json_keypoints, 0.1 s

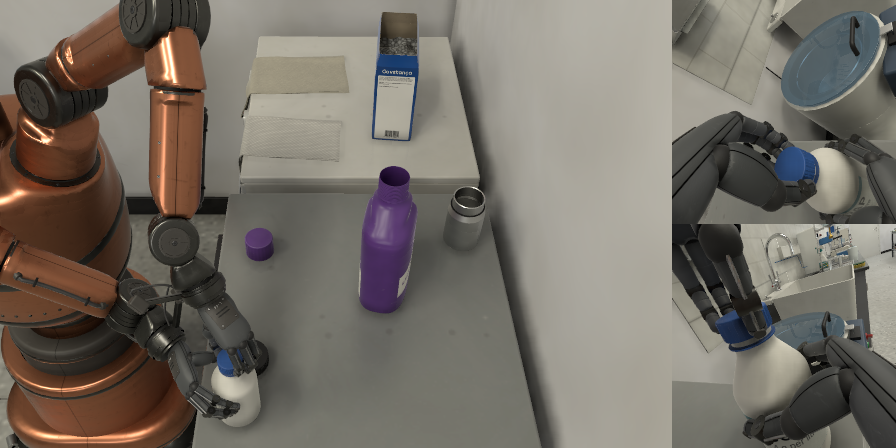R 421 471 83, 2 93 -37, 100 -3 0, 65, tips 13 2 105, 17 79 106, 3 80 105, -10 79 102. L 425 471 160, 0 -1 -100, -69 -72 0, 33, tips 14 -15 105, 17 -60 105, 3 -60 105, -10 -55 102. Camera 953 620 1033, -68 1 -73, 1 100 1
{"right": {"points": [418.8, 359.8, 127.6, 379.0, 472.2, 82.9, 464.0, 470.0, 82.6], "thumb": [13.5, 1.9, 104.6], "index": [17.3, 79.3, 105.7], "middle": [3.2, 79.6, 105.2], "ring": [-10.4, 78.6, 102.1]}, "left": {"points": [425.2, 472.5, 279.9, 407.3, 452.4, 160.0, 443.5, 490.5, 159.8], "thumb": [14.4, -15.1, 104.6], "index": [17.2, -60.2, 105.3], "middle": [3.5, -60.4, 104.8], "ring": [-10.3, -55.2, 102.3]}}

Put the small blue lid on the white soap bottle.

{"right": {"points": [418.8, 359.1, 127.4, 386.3, 471.2, 82.8, 456.3, 469.5, 82.5], "thumb": [12.8, 18.2, 104.3], "index": [17.6, 70.8, 106.4], "middle": [3.4, 74.7, 105.2], "ring": [-10.2, 75.7, 102.3]}, "left": {"points": [425.2, 474.7, 280.0, 408.8, 464.6, 160.0, 442.9, 481.1, 159.9], "thumb": [12.3, -31.1, 100.6], "index": [17.2, -52.1, 103.3], "middle": [3.8, -55.1, 103.8], "ring": [-10.4, -55.1, 102.3]}}
